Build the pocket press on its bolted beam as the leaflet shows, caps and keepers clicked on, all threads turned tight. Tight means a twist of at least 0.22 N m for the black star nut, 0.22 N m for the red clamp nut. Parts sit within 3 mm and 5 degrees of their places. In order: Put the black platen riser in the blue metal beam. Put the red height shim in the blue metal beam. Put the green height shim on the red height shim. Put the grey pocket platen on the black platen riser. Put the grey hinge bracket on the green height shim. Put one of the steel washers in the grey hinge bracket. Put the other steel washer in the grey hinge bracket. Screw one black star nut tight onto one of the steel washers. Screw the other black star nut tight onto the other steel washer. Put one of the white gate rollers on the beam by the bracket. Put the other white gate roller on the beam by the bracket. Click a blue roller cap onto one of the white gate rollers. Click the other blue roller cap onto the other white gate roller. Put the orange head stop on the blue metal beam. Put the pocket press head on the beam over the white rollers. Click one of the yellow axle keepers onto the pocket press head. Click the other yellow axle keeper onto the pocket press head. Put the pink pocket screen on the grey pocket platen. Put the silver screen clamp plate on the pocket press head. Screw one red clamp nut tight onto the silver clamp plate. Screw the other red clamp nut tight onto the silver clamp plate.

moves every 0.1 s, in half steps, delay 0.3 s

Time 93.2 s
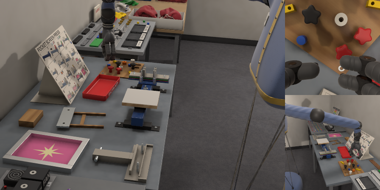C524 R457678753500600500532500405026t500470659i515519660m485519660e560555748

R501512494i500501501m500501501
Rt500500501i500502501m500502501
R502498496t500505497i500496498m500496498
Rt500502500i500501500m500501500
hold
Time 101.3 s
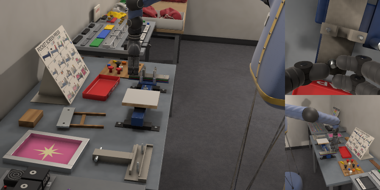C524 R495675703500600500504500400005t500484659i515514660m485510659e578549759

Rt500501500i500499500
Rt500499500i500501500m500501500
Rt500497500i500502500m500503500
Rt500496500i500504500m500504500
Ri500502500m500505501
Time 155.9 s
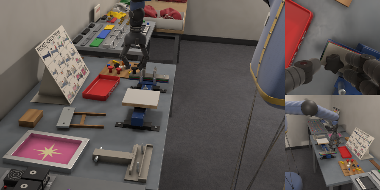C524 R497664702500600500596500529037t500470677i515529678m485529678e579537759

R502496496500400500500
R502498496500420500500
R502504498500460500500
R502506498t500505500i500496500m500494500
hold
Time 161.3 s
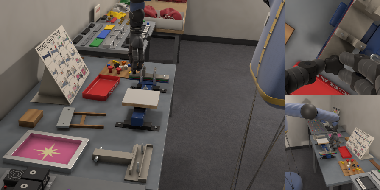C524 R497666703500600500535500406022t500476676i515521678m485521679e581543760

Rt500495500i500510500m500507499
Ri500506500
Rm500501500
hold
hold
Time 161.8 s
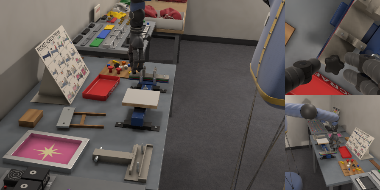C524 R497666703500600500535501406038t500469676i515530678m485530678e581543760

R502482498t500497500i500503500m500503500
R500466504500502500500e504484500
R492452521500514502500
R483450544500530504500
R474466574499546506500
R464484593501560508500
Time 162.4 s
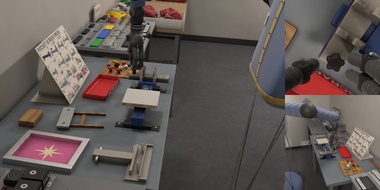C524 R497661704499600500534501406044t500467676i515533678m485533678e582541760

R461496604501566508500e523512511
R458498606499566510500e525506511
R458496606497568512500
R461496604497568512500
R460496606497568512500
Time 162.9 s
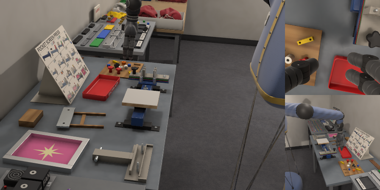C524 R488656726494600501486501401045t500466676i515533678m485533678e589541764

R459498602497566514500
R464510593495566513500e504516502
R469522579493562513500e498516500
R477538560495544510500e494522499
R485550543499524506500
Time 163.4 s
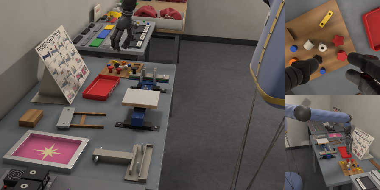C524 R477657754486599503432493427045t500466676i515533678m485533678e593544765

R489558525
R495562512502502502500
R498552502
R502538498
R502518496
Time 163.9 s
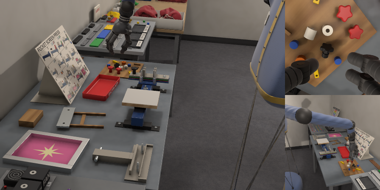C524 R471669768482598504415487449045t500466676i515533678m485533678e591549765

hold
hold
hold
hold
R504502498500510500500
R506508501500518500500
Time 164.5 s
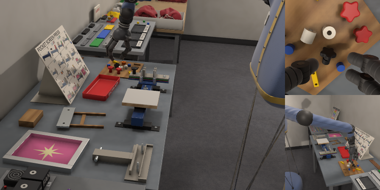C524 R471677768481598505415486449045t500466676i515533678m485533678e590553764

R508514501500520500500
R506516501500516500500
R504520498500510500500e485510494
R502520498e485510494
R502520498e487512495
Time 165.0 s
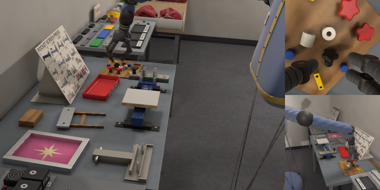C524 R472679768482598507410486459045t500466676i515533678m485533678e589554764

R502520498e487514495
R502520496e485514494
R502518496e487514495
R500508498
hold
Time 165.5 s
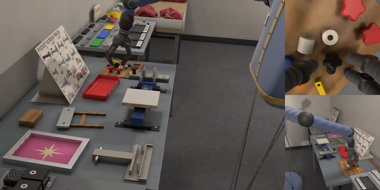C524 R472686769482598507409486461045t500466676i515533678m485533678e588556763

Rt500503501i500496500m500496500
hold
Rt500504500i500496500m500495500
Rt500505500i500496500m500496500
Rt500505500i500496500m500496500
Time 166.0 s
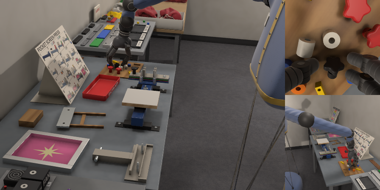C524 R472688769483598507409487461042t500467676i515532678m485532678e587557763

Ri500496500m500496500
Rt500505500i500496500m500496500
Rt500505500i500496500m500496500
Rt500505500i500496500m500496500
Rt500505500i500496500m500496500
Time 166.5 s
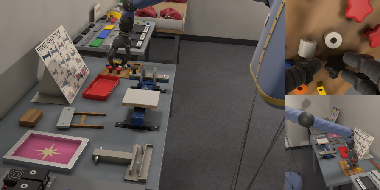C524 R473688769483598507409487461032t500471677i515526678m485526678e587557763

Rt500501500i500496500m500496500
Ri500501500m500495500
Rm500495500
Rm500495500
Rm500494500
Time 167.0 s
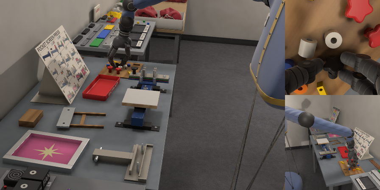C524 R472688769483598507409487461025t500474677i515522678m485520678e587557763

Rt500503499i500499500m500498499
Rt500507498i500496499m500496498
Rt500511497i500493498m500494497
Rt500511496i500493498m500492497
Rm500491497
hold
